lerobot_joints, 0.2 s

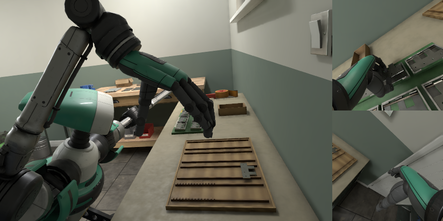R joints 162 49 -82 65 -90 108 -164, 555 -350 1174, -1 0 -100, 100 0 -1, 96, tips 15 -12 123, 21 106 124, 4 106 125, -13 107 122, -28 104 102. L joints 116 85 -64 53 99 -83 -29, 521 670 890, 3 -12 -99, -100 1 -3, 9, tips 18 -30 106, 18 -63 108, 7 -44 64, -10 -43 57, -22 -42 52. Torso joints 62. Base. Camera 628 -729 1304, -20 95 -25, 98 17 -13
{"right_j1.pos": 161.5, "right_j2.pos": 49.3, "right_j3.pos": -82.3, "right_j4.pos": 64.8, "right_j5.pos": -90.1, "right_j6.pos": 107.9, "right_j7.pos": -163.9, "right_grip.pos": 100, "right_thumb_x.pos": 15.0, "right_thumb_y.pos": -12.0, "right_thumb_z.pos": 123.1, "right_index_x.pos": 21.1, "right_index_y.pos": 105.6, "right_index_z.pos": 124.2, "right_middle_x.pos": 4.0, "right_middle_y.pos": 106.3, "right_middle_z.pos": 125.3, "right_ring_x.pos": -12.5, "right_ring_y.pos": 106.7, "right_ring_z.pos": 121.6, "right_little_x.pos": -28.1, "right_little_y.pos": 104.4, "right_little_z.pos": 102.2, "left_j1.pos": 116.2, "left_j2.pos": 84.7, "left_j3.pos": -63.9, "left_j4.pos": 53.1, "left_j5.pos": 98.8, "left_j6.pos": -83.0, "left_j7.pos": -29.5, "left_grip.pos": 9, "left_thumb_x.pos": 17.6, "left_thumb_y.pos": -29.9, "left_thumb_z.pos": 106.3, "left_index_x.pos": 17.7, "left_index_y.pos": -62.8, "left_index_z.pos": 108.0, "left_middle_x.pos": 6.7, "left_middle_y.pos": -44.3, "left_middle_z.pos": 64.5, "left_ring_x.pos": -10.0, "left_ring_y.pos": -42.8, "left_ring_z.pos": 57.1, "left_little_x.pos": -21.6, "left_little_y.pos": -41.6, "left_little_z.pos": 51.8, "t1.pos": 61.6, "forward.pos": 0.0, "left.pos": 0.0, "turn_left.pos": 0.0}

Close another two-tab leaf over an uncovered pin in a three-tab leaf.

{"right_j1.pos": 161.5, "right_j2.pos": 49.3, "right_j3.pos": -82.3, "right_j4.pos": 64.8, "right_j5.pos": -90.1, "right_j6.pos": 107.8, "right_j7.pos": -163.9, "right_grip.pos": 100, "right_thumb_x.pos": 14.9, "right_thumb_y.pos": -12.0, "right_thumb_z.pos": 123.1, "right_index_x.pos": 21.1, "right_index_y.pos": 105.6, "right_index_z.pos": 124.3, "right_middle_x.pos": 3.9, "right_middle_y.pos": 106.3, "right_middle_z.pos": 125.3, "right_ring_x.pos": -12.6, "right_ring_y.pos": 106.7, "right_ring_z.pos": 121.6, "right_little_x.pos": -28.2, "right_little_y.pos": 104.3, "right_little_z.pos": 102.2, "left_j1.pos": 114.0, "left_j2.pos": 88.4, "left_j3.pos": -64.7, "left_j4.pos": 57.4, "left_j5.pos": 101.9, "left_j6.pos": -80.4, "left_j7.pos": -29.1, "left_grip.pos": 5, "left_thumb_x.pos": 17.4, "left_thumb_y.pos": -31.5, "left_thumb_z.pos": 105.0, "left_index_x.pos": 17.9, "left_index_y.pos": -58.7, "left_index_z.pos": 105.7, "left_middle_x.pos": 6.7, "left_middle_y.pos": -44.5, "left_middle_z.pos": 65.1, "left_ring_x.pos": -10.0, "left_ring_y.pos": -43.0, "left_ring_z.pos": 57.1, "left_little_x.pos": -21.3, "left_little_y.pos": -41.6, "left_little_z.pos": 51.7, "t1.pos": 61.7, "forward.pos": -0.1, "left.pos": 0.1, "turn_left.pos": 0.0}
